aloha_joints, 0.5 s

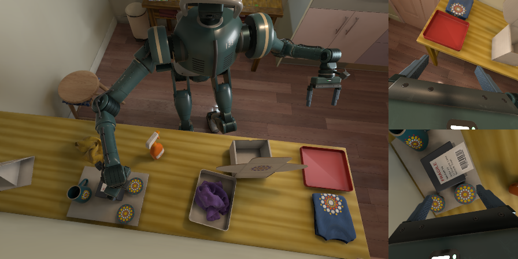R joints 65 53 -56 70 58 -102 -49, 520 -478 131, -6 -25 -97, -85 52 -8, 104. L joints -30 41 60 126 75 -82 -15, 337 485 202, 70 -10 -71, -15 -99 0, 110. Torso joints 239. Base. Camera 721 -193 979, -42 8 -90, 19 98 0
[-0.528, 0.722, 1.046, 2.198, 1.307, -1.429, -0.263, 1.00, 1.128, 0.924, -0.986, 1.215, 1.008, -1.787, -0.852, 0.95, 0.239, 0.000, 0.000, 0.000]

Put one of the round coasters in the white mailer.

[-0.528, 0.722, 1.046, 2.198, 1.308, -1.430, -0.263, 1.00, 1.097, 0.926, -1.043, 1.366, 0.982, -1.765, -1.061, 0.94, 0.239, 0.000, 0.000, 0.000]
